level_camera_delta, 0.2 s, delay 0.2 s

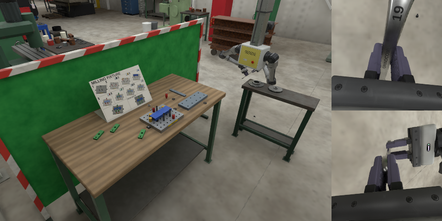R 1287 1213 2770, -64 72 27, -47 -64 60, 7. L 1237 1294 2828, 47 64 -61, -78 -2 -62, 19. Base. Camera 1739, 0 57 82, 100 1 0

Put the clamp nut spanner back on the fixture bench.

R501499500500500500522 L500500500500500499481 B500500500
